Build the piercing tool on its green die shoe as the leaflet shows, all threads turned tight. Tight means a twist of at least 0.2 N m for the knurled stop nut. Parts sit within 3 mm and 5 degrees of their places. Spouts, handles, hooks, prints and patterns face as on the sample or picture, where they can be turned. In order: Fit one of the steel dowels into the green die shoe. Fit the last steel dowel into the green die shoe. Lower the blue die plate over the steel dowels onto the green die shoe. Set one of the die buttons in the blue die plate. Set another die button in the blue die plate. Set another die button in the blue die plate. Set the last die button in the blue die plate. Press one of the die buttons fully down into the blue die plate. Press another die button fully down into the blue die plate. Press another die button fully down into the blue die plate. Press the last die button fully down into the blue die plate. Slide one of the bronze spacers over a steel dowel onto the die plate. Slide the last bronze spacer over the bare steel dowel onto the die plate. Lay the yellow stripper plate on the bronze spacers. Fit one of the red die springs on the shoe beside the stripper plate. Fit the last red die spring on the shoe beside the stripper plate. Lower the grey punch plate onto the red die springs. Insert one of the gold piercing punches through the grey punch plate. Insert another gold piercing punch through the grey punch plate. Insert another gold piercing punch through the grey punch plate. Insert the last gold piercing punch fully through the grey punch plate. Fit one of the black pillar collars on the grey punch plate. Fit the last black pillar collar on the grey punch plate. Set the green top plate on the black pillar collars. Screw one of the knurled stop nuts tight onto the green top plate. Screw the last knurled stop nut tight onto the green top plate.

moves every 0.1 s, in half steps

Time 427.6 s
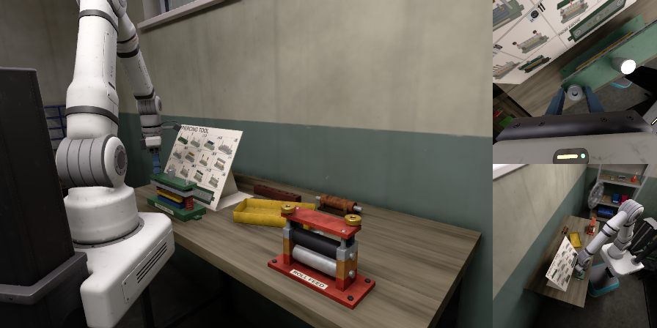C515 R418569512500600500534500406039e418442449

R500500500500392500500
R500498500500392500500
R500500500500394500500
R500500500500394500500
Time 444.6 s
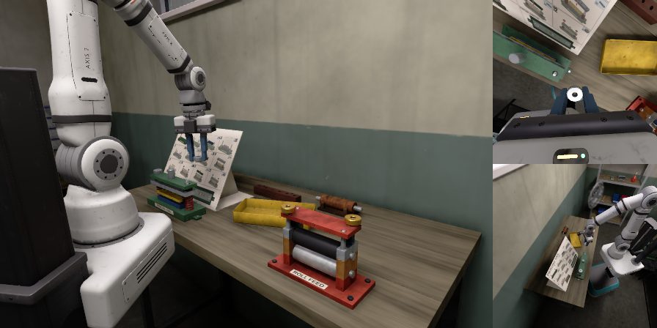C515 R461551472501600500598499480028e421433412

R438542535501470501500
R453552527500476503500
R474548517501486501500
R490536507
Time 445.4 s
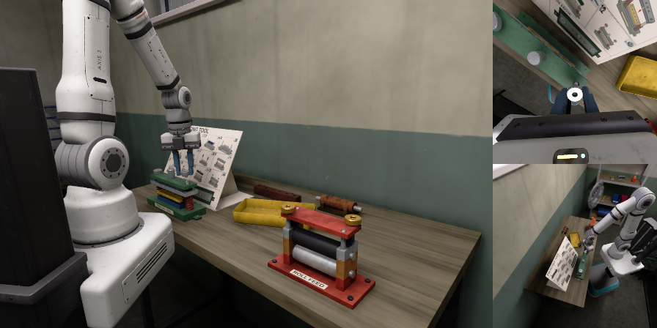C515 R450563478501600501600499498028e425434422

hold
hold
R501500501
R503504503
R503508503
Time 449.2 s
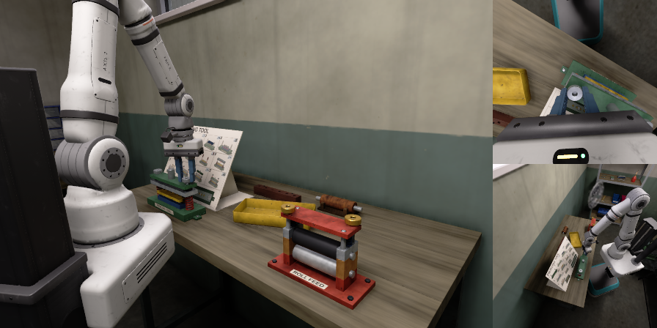C515 R451569479500600500402500521028e428436428

R499498501501468499500
R499498501500436500500
R500500500500408500500
R500500500500396500500
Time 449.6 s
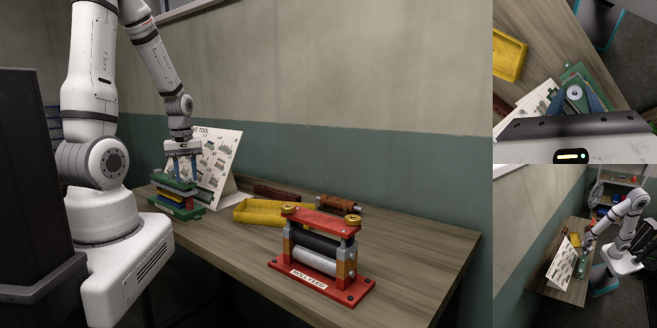C515 R451569479500600501405500469039e427435428

R499500499500394500500
R500500500500394500500
R500500500500394500500
R500498500499394499500
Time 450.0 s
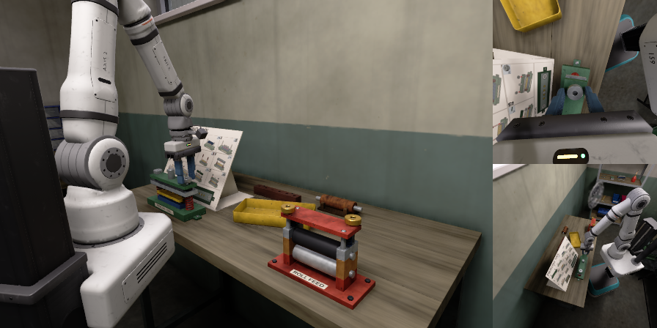C515 R451569479500600501455501411039e427435428

R499498499499392499500
R500500500499392501500
R501500499499394501500
R501500499500394500500
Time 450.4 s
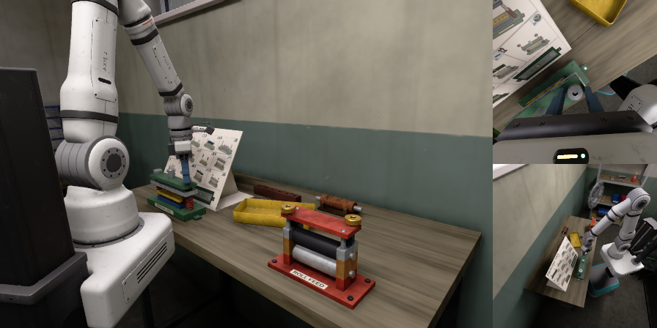C515 R451568479500600500531500405039e427435428

R499500499500392500500
R500500500500392500500
R501500501500394500500
R501500499500394500500
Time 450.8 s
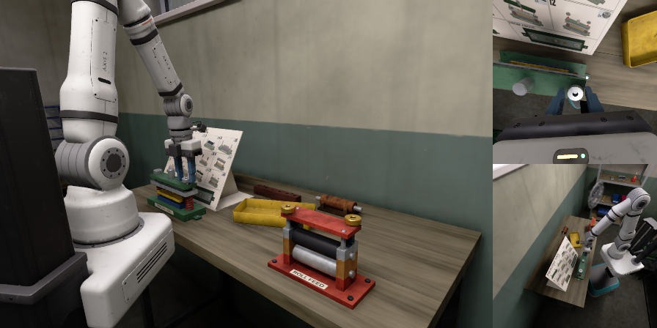C515 R451569479500600501590500456039e427435428

R501500499499394501500
R500498500497392500500
R500500500500392500500
R500500500500394500500
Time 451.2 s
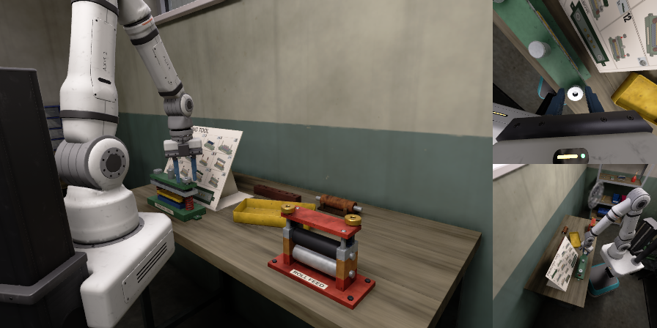C515 R451569479500600500594500533039e427435428

R500500500500394500500
R501500501500392500500
R500500500500392500500
R500498500500394500500
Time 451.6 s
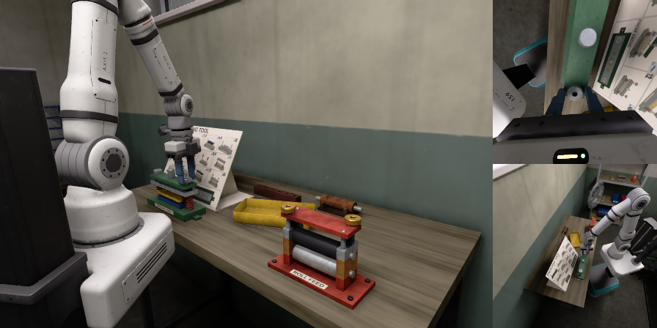C515 R451569479500600500543500590039e427435428

R500498500500394500500
R501500501500394500500
R500500500500394500500
R500500500500392500500
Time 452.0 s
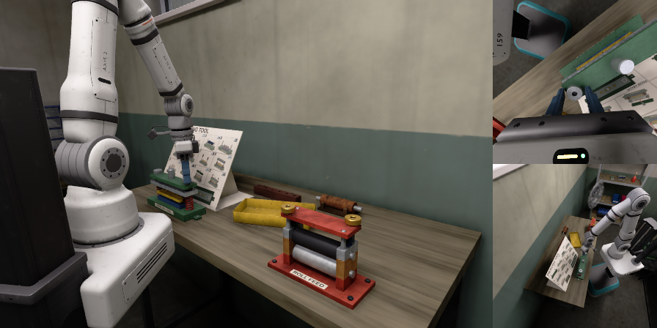C515 R451568479500600500466500594039e427435428

R500500500500396500500
R500500500500416500500
R500500500500438500500
R500500500500466500500
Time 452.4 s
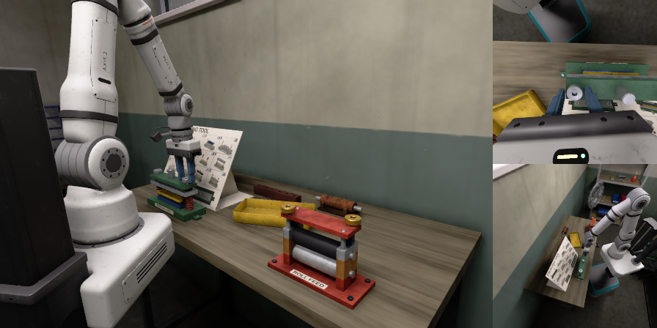C515 R451569479500600501421500561039e427435428

hold
hold
R499500499500500500461
R499502499500504500500
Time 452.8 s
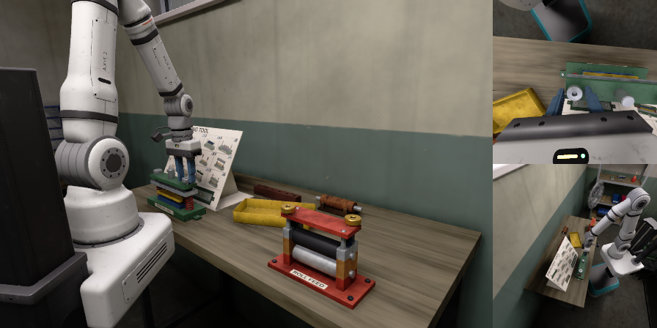C515 R451569479500600501420500560039e427435428

R499502499500522500500
R500502500500546500500
R500500500500572500500
R500500500500594500500
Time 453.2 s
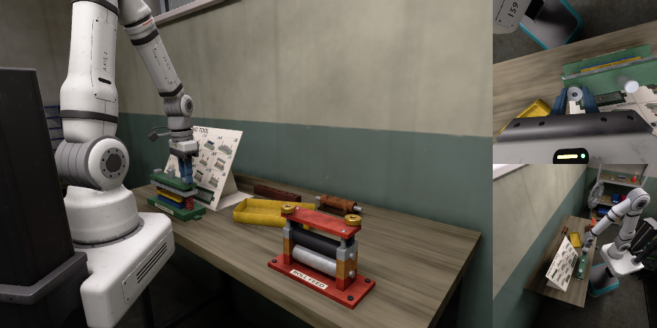C515 R451569479500600500450500587028e427436428

R500500500500604500500
R500500500500606500500
R500500500500606500500
R500500500500606500500
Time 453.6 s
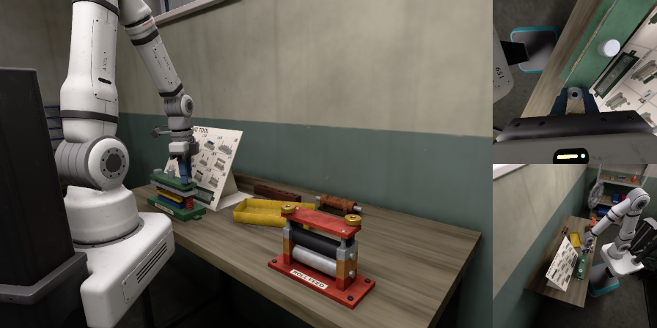C515 R451569479500600500526500597028e428436428

R500500500500606500500
R500500500500606500500
R500500500500604500500
R500500500501604499500
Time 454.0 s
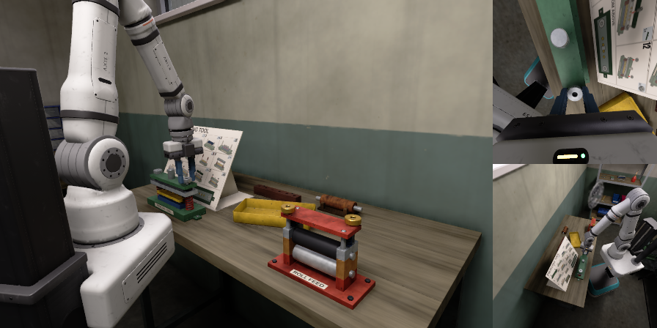C515 R451569479500600500586500551028e428436428

R500500500501606499500
R499500499500606500500
R499500499500606500500
R499500499501606499500
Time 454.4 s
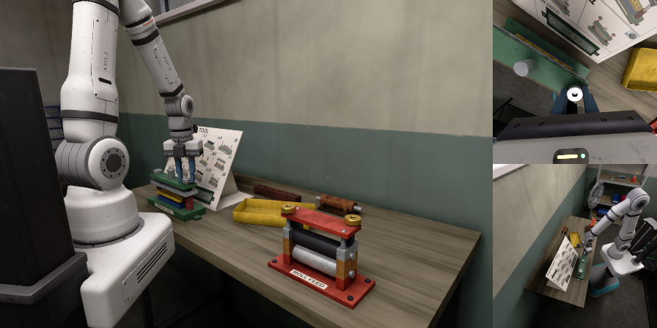C515 R451569479500600500597500475028e428436428

R499500499501606499500
R499498499500606500500
R499498499500606500500
R499498499500606500500
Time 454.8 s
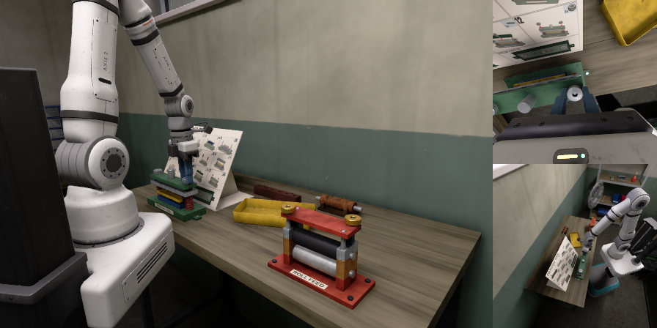C515 R451569479500600501551501414028e428436428

R499498499500606500500
R499498499500604500500
R499498499500604500500
R499498499500606500500
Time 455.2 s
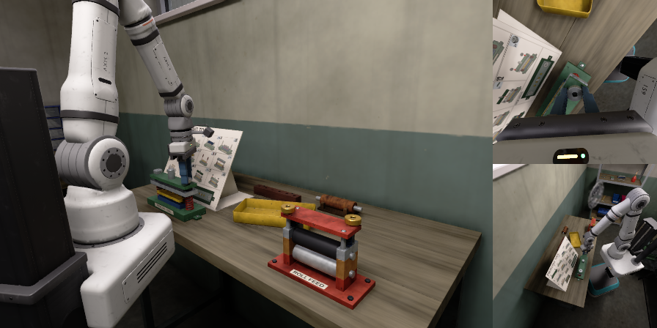C515 R451569479500600501476501403028e428436428

R499498499500606500500
R499498499500606500500
R499498499500606500500
R500498500500606500500
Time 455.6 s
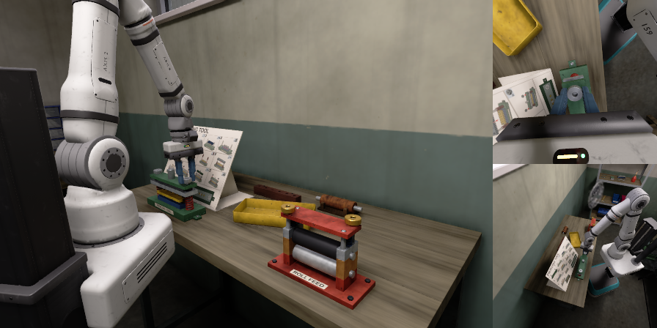C515 R451569479500600500414500448028e428436428

R500498500500606500500
R500498500500602500500
R500498500500584500500
R500498500500560500500
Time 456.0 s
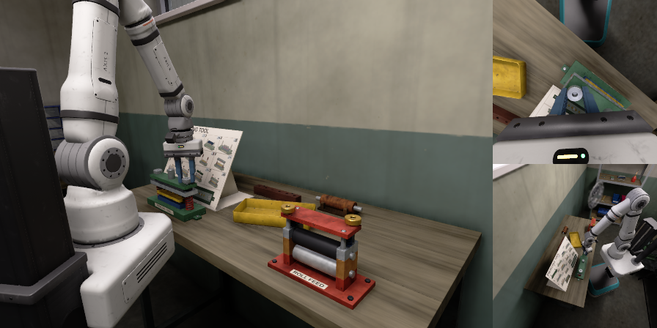C515 R451569479500600500401500513028e428436428

R500498500500534500500
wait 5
R500496500
hold
hold
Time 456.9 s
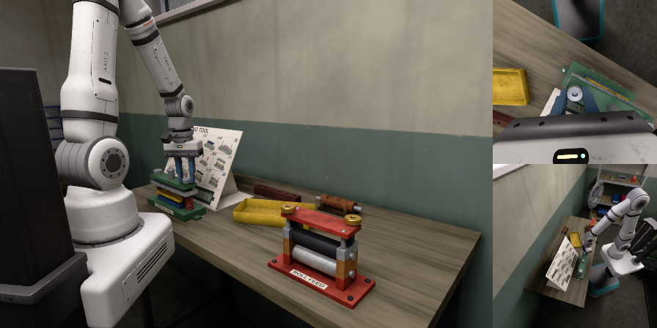C515 R451569479500600500403500522028e428436428

R499496501500486500511
R499496501500468500500
R500496500500438500500
R500500497500410500500
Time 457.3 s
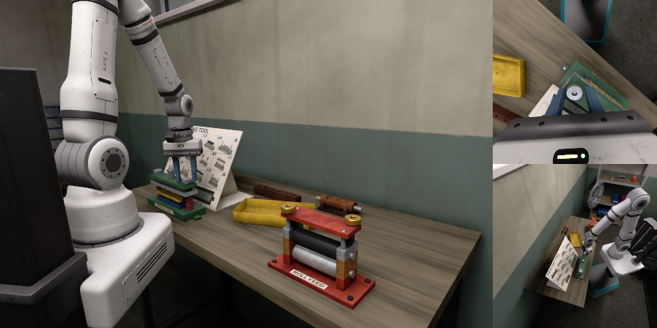C515 R451569479500600500400500498039e427435428

R500500500500396500500
R500500500500394500500
R500500500500394500500
R500500500500392500500
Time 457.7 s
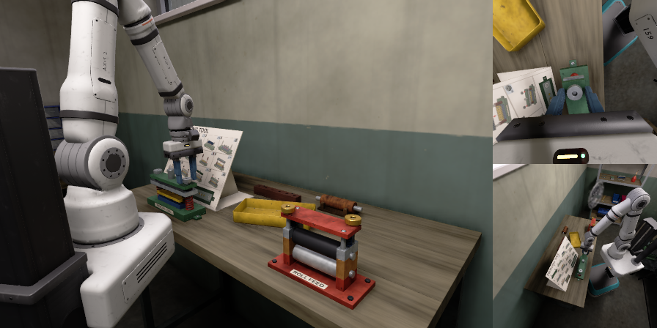C515 R451569479500600501430501428039e427435428

R500500500500392500500
R500500500500394500500
R500500500497394500500
R500500500497392500500
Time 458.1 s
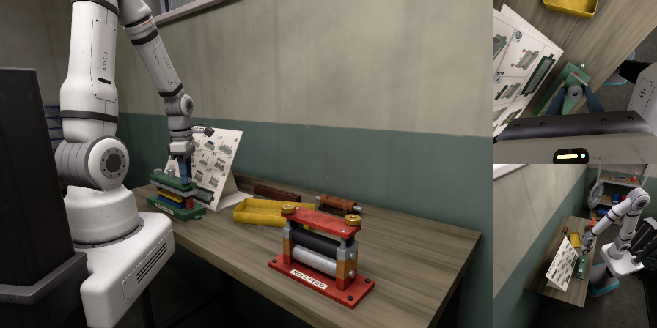C515 R451569479500600500502500400039e427436428

R500500500500392500500
R500500500500394500500
R499498499500394500500
R500498500500392500500
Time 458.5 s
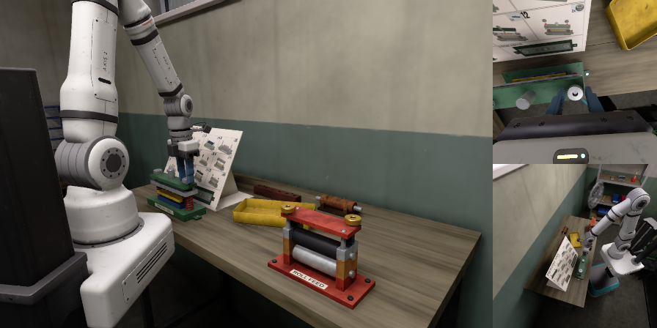C515 R451569479501600500573500431039e427436428

R501500499500392500500
R500500500499394501500
R500500500499394501500
R500500500500392500500
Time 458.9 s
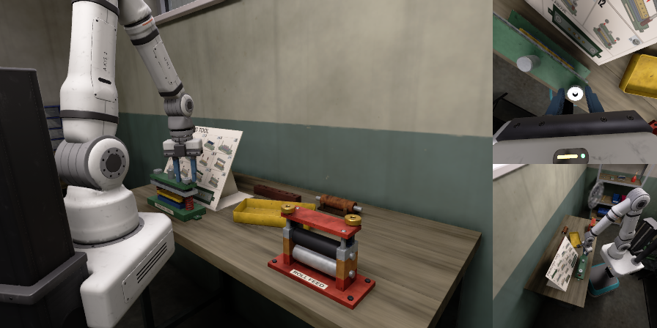C515 R451569479500600500600500503039e427436428

R500500500500392500500
R500500500500394500500
R500500500500394500500
R500500500500394500500
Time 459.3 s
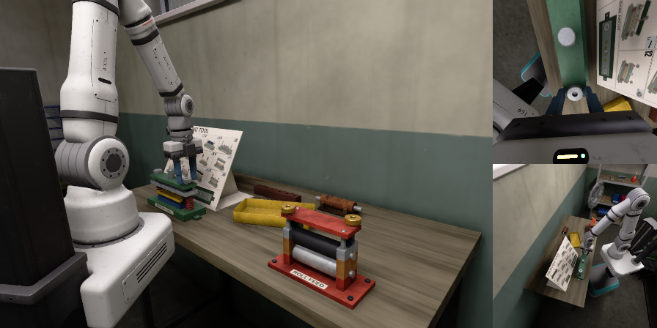C515 R451569479500600500568500574039e428436428

R500498500500392500500
R500498500500392500500
R500500500500394500500
R500500500500394500500
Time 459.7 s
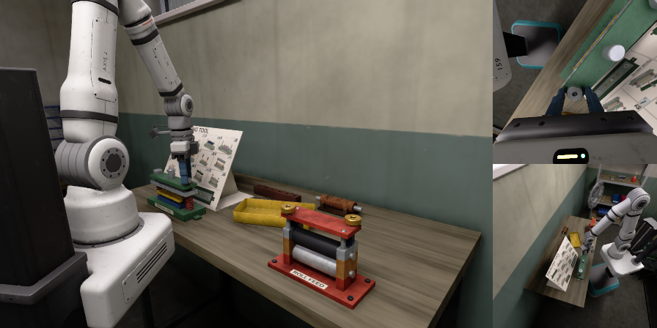C515 R451569479500600500495500600039e427436428

R500500500500392500500
R500500500500396500500
R500500500500416500500
R500500500500438500500
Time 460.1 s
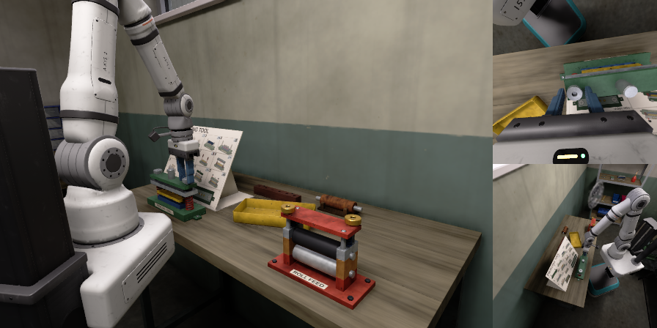C515 R451569479500600500430500571039e427436428

R500500500500466500500
hold
hold
hold
hold
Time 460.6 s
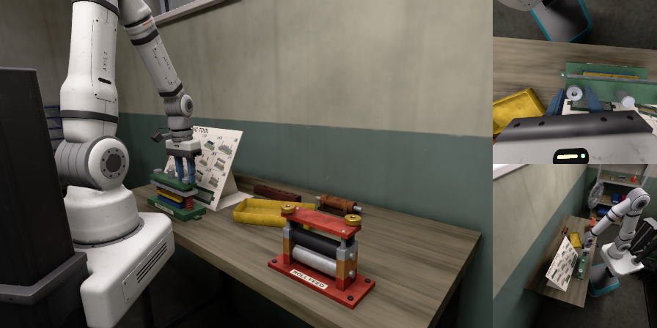C515 R451569479500600500420500560039e427436428

hold
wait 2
R501502499500500500461
R500504497500502500500
R500504497500522500500
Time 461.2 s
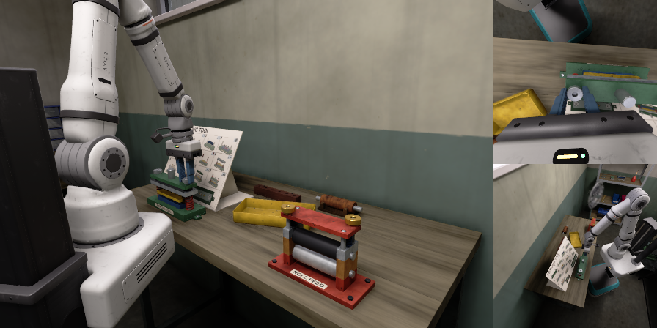C515 R451569479500600500422500562029e428436428

R500502500500546500500
R500502500500572500500
R501502499500594500500
R501502499500604500500
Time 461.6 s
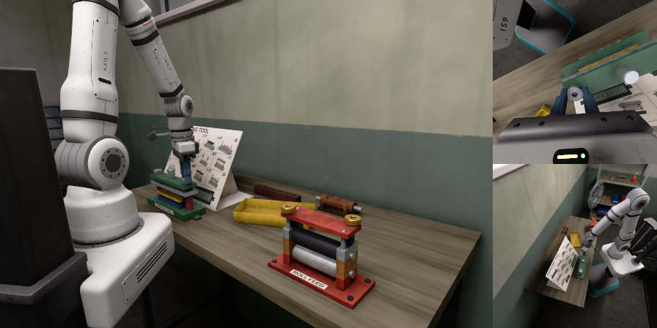C515 R451569479500600500467500595028e428436428

R501502499500606500500
R501502499500608500500
R500502497500608500500
R500502497500606500500
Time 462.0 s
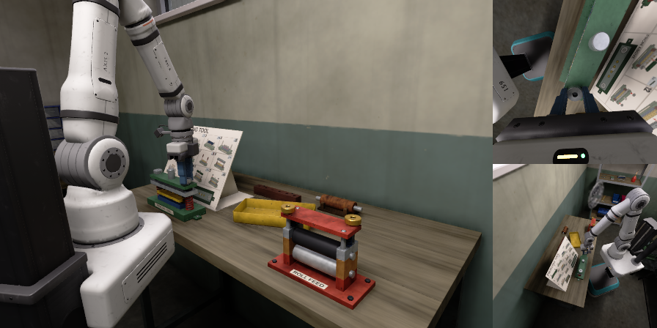C515 R451569479500600500543500590028e428436429

R500502497500606500500
R500502497501608499500
R500502497501608499500
R500500497500606500500
